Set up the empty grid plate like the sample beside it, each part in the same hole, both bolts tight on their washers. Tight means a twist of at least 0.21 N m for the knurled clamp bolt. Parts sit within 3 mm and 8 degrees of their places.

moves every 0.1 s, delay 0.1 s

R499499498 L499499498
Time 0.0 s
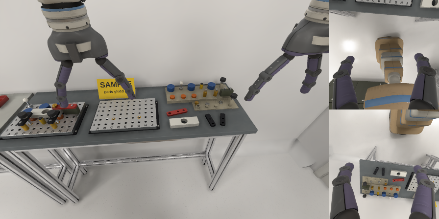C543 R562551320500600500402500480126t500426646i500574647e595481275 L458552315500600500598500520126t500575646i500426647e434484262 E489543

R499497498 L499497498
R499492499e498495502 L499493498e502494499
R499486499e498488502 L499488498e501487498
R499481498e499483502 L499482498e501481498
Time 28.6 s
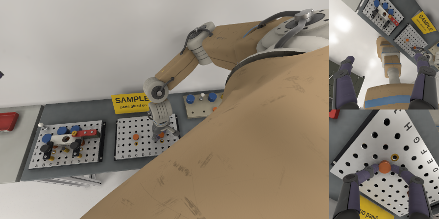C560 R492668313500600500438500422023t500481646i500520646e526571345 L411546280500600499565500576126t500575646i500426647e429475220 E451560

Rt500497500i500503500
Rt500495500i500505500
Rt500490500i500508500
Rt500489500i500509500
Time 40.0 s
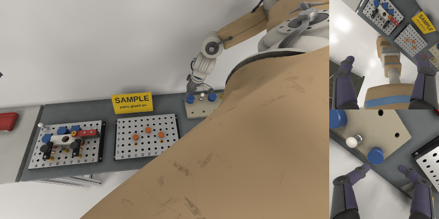C560 R528657361489599509438500422058t500462646i500537646e572546350 L410546280500600499565500576126t500575646i500426647e428475219 E451560

R507510504
R502507500
hold
hold
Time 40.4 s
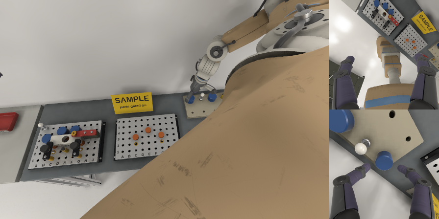C560 R530661363488599510438500422058t500462646i500537646e573547349 L410546280500600499565500576126t500575646i500426647e428475219 E451560

hold
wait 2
R499502499
R499507500
R499511499
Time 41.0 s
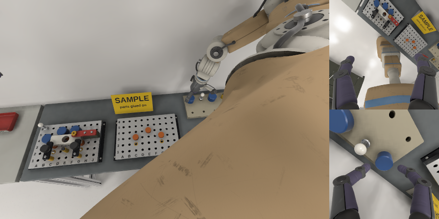C560 R530661363488599510438500422058t500462646i500537646e573548349 L410546280500600499565500576126t500575646i500426647e428475219 E451560

R500511499
R500509498
R500505499
hold
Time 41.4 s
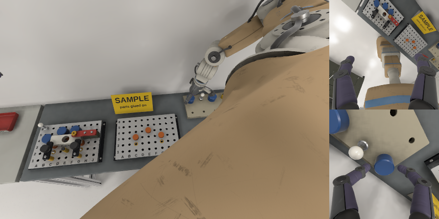C560 R530666363488599510438500422058t500462646i500537646e570551349 L410546280500600499565500576126t500575646i500426647e428475219 E451560

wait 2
Rt500505500i500495500
hold
Rt500505500
Rt500505500i500495500
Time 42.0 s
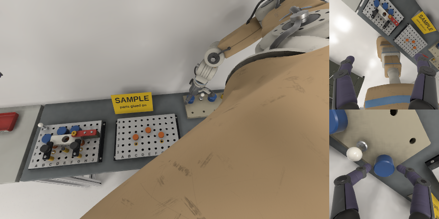C560 R530667363488599510438500422052t500465646i500534646e570551349 L410546280500600499565500576126t500575646i500426647e428475219 E451560

Rt500505500i500495500
Rt500505500
Rt500505500i500495500
Rt500500501i500500501
Rt500504499i500494499
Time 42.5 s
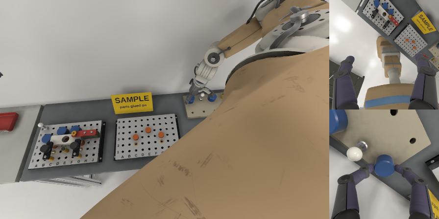C560 R530667363488599510438500422040t500472646i500528647e570551349 L410546280500600499565500576126t500575646i500426647e428475219 E451560

Rt500508498i500487497
Rt500512496i500483495
hold
R500493498t500512497i500483495
R500482498
R493474494
R481473487
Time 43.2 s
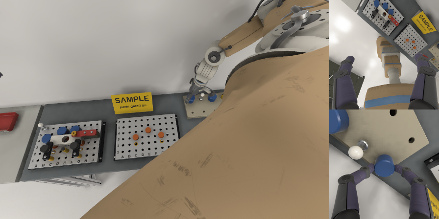C560 R530664363488599510438500422038t500473646i500528646e571549349 L410546279500600499565500576126t500575646i500426647e428475219 E451560

R466478479e485498507
R454486471e471506511
R447492467
R445495465
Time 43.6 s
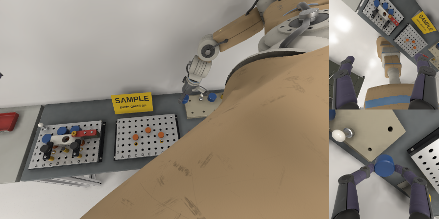C560 R518656356487599510438500422038t500473646i500528646e567548352 L410546280500600499565500576126t500575646i500426647e428475219 E451560

R446495465
R444495464
R445495464
R445496464e436514493
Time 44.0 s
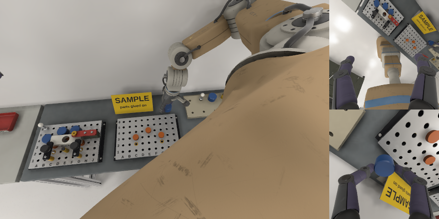C560 R496655342488599510438500422038t500473646i500528646e547556354 L410546280500600499565500576126t500575646i500426647e428475219 E451560

R445496465e436510488
R444495465e436509482
R447496466e441508477
R448499466e445507473
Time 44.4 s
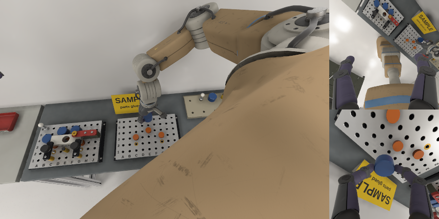C560 R474654328488599510438500422038t500473646i500528646e521561349 L411546280500600499565500576126t500575646i500426647e429475219 E451560

R457504471
R471510480
R484512489
R494510495
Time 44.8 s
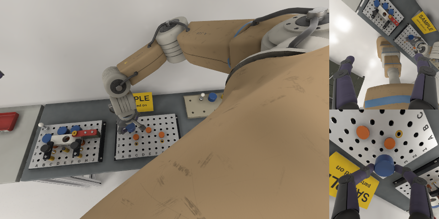C560 R456656317488599510438500422038t500473646i500528646e504564339 L411546280500600500565500576126t500575646i500426647e429475220 E451560

R500506498
hold
hold
hold
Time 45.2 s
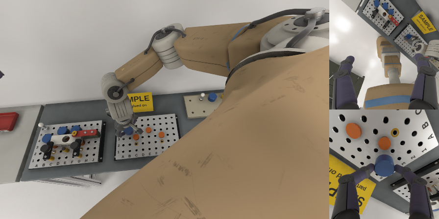C560 R454660316488599510438500422038t500473646i500528646e502566336 L411546280500600499565500576126t500575646i500426647e429475220 E451560

hold
R500500500
R501502500
R501504500
R501504499
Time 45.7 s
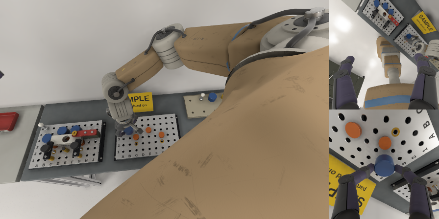C560 R454660316488599510438500422038t500473646i500528646e502567336 L411546280500600499565500576126t500575646i500426647e429475220 E451560

R500504499
R500504499
R501504499
R501504499
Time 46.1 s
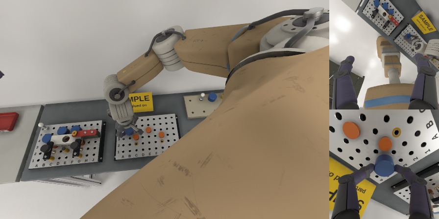C560 R454663316488599510438500422038t500473646i500528646e502568336 L411546280500600499565500576126t500575646i500426647e429475220 E451560

R501504499
R500504499
hold
hold
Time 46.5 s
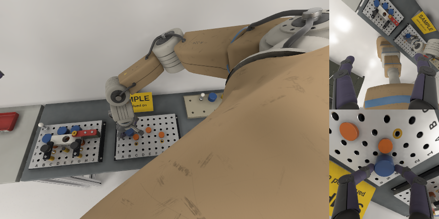C560 R454665316488599510438500422038t500473646i500528646e503569335 L411546280500600499565500576126t500575646i500426647e429475220 E451560

R501498499
hold
Rt500508498i500488497
Rt500502499i500496499
Rt500499500i500501500
Rt500497500i500503500
Rt500495500i500505500
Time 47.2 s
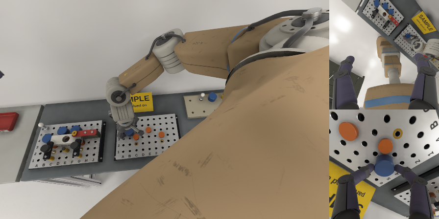C560 R454666316488599510438500422041t500471646i500529647e503569335 L411546280500600499565500576126t500575646i500426647e429475220 E451560

Rt500490500i500509500
Rt500493500i500507500
Ri500504500
hold
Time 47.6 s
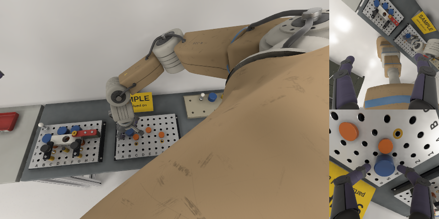C560 R454666316488599510438500422058t500463646i500537647e503569335 L411546280500600499565500576126t500575646i500426647e429475220 E451560

hold
R500498498
R500495498
R500492499
R501487500
R504482500
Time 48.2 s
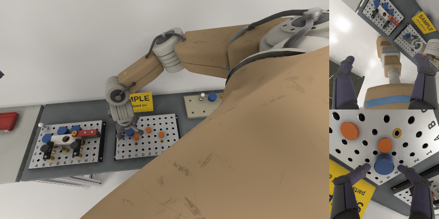C560 R454664316488599510438500422058t500463646i500537647e503569335 L411546280500600499565500576126t500575646i500426647e429475220 E451560

R515476505500501500500
R529474512500502500500
R545480521500503500500e537486529
R556489525500503500500
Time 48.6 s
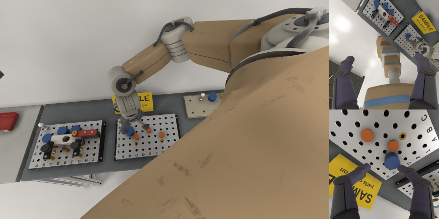C560 R462655320487599510437500423058t500463646i500537647e508565341 L411546280500600500565500576126t500575646i500426647e429475220 E451560

R561494527500504499500
R563496528500504499500
R562497527500504499500
R561496526500504500500
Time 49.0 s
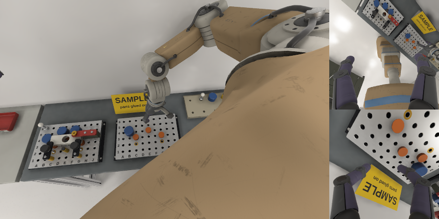C560 R486653331488599511433500426058t500463646i500537647e530560352 L411546280500600499565500576126t500575646i500426647e429475219 E451560

R561496526500505500500
R561496527500505500500
R562496527500505500500
R561495527500504500500
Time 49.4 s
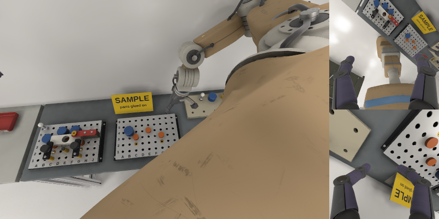C560 R511651343489599512428500431058t500463646i500537647e558553353 L410546280500600499565500576126t500575646i500426647e428475219 E451560

R560496527500504500500
R560496527500504500500
R561496527500504500500
R561498527500504500500
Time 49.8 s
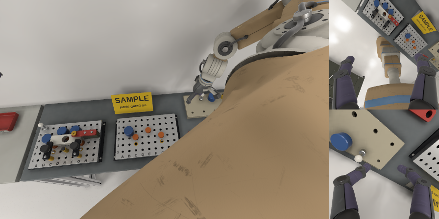C560 R536651355490599512424500435058t500463646i500537647e579542346 L410546280500600499565500576126t500575646i500426647e428475219 E451560

R557505525500504500500
R549512521500503500500
R534519515501503500500
R517521507501503500500
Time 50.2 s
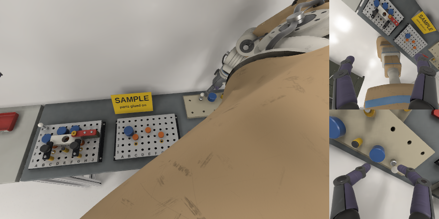C560 R557654365490599512421500439058t500463646i500537647e587535342 L410546280500600500565500576126t500575646i500426647e428475220 E451560

R505517501
R501510498
R500503498
hold
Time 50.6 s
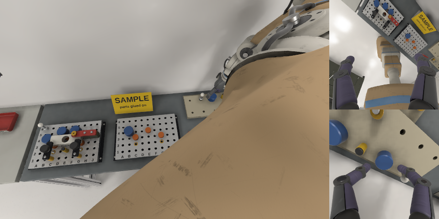C560 R560661366491599513420500441058t500463646i500537647e585540343 L410546280500600499565500576126t500575646i500426647e428475219 E451560

hold
hold
hold
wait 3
R499502498
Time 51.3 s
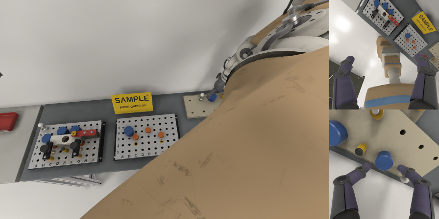C560 R560661367491599513420500441058t500463646i500537647e585540343 L410546280500600499565500576126t500575646i500426647e428475219 E451560

R499507498
R500511498
R500511499500500500500
R500508499
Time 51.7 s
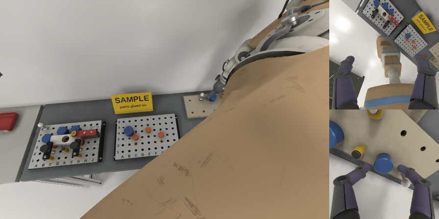C560 R560665366491599513420500441058t500463646i500537647e583542344 L410546280500600499565500576126t500575646i500426647e428475219 E451560

R500505499
hold
hold
hold
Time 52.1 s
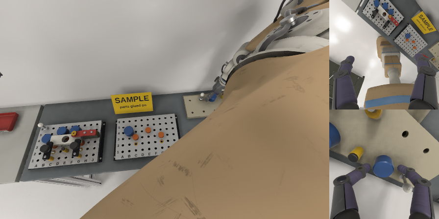C560 R560667366491599513420500441058t500463646i500537647e582545344 L410546280500600499565500576126t500575646i500426647e428475219 E451560

Rt500505500i500495500
hold
Rt500505500i500495500
Rt500505500i500495500
Rt500505500i500495500
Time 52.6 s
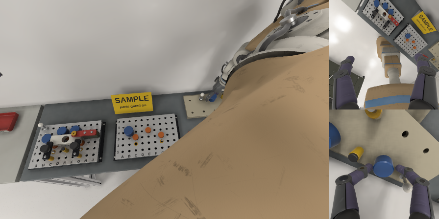C560 R560667366491599513420500441048t500467646i500532647e582545344 L410546280500600499565500576126t500575646i500426647e428475219 E451560

Rt500505500i500495500
Rt500499500i500495500
Ri500495500
Rt500504499i500496499
Rt500510498i500491498
Rt500514497i500486496
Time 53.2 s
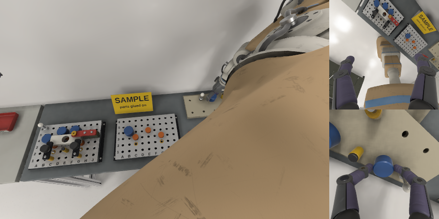C560 R560667366491599513420500441040t500470646i500527647e582545344 L410546280500600499565500576126t500575646i500426647e428475219 E451560

Rt500513497i500485495
R500492498t500513497i500483495
R500482498
R498470498500499500500
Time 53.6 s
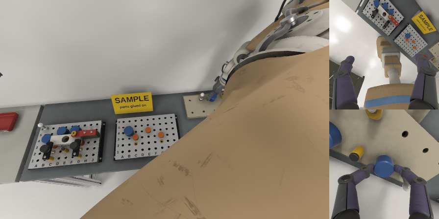C560 R560665366491599513420500441038t500472646i500527647e582544344 L410546280500600499565500576126t500575646i500426647e428475219 E451560

R495461497500497500500
R485459492500495500500
R471460486500494500500
R457471480500494500500
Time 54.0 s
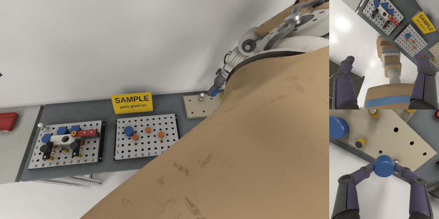C560 R556651364490599513422500437038t500472646i500527647e588535341 L410546279500600499565500576126t500575646i500426647e428475219 E451560

R448485476500493500500
R442497474499492500500
R442502474499491500500e469525521
R443502474500491500500e461524522
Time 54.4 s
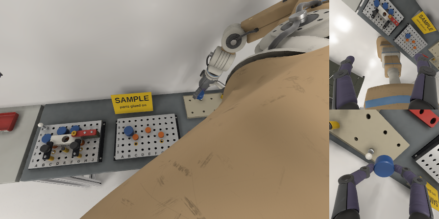C560 R535646355489599511429500429038t500472646i500527647e584537344 L410546280500600499565500576126t500575646i500426647e428475220 E451560

R444502474500491500500e455523521
R445502473500491500500e450524518
R444502473500491500500e446523515
R442502473500491500500e441523511
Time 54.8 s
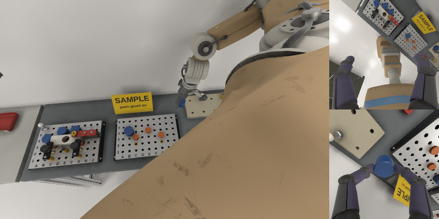C560 R512648345488599510439500421038t500472646i500527647e567547352 L410546280500600499565500576126t500575646i500426647e428475219 E451560

R442502473500491500500e438520506
R443503473500491500500e437517501
R444503473500492500500
R447505474500493500500
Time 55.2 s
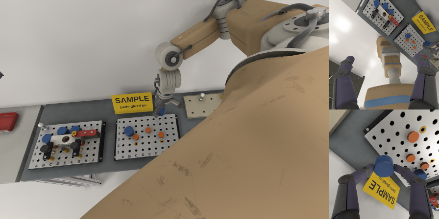C560 R489650334487599508450500414038t500472646i500527647e542556354 L410546280500600499565500576126t500575646i500426647e428475219 E451560

R450508475500493500500
R460513480500493501500
R475517487501494501500
R489516494
